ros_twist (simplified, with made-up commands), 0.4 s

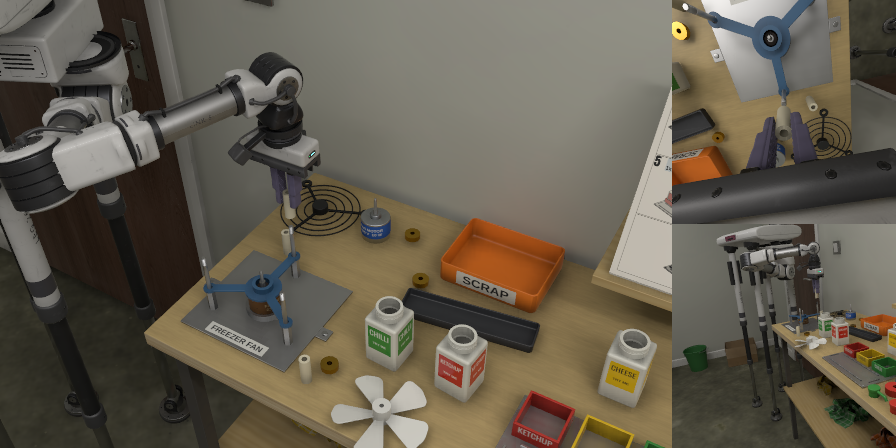R 602 -113 183, 0 0 -100, -92 40 0, 17. Base. Camera 883 -1124 998, -15 75 -64, 99 16 -5

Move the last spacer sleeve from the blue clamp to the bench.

twist: {linear: {x: 0.037, y: 0.080, z: -0.089}, angular: {x: 0.00, y: 0.00, z: 0.00}}
gripper: {position: 0.011}
cmd_vel: {linear: {x: 0.000, y: 0.000}, angular: {z: 0.000}}
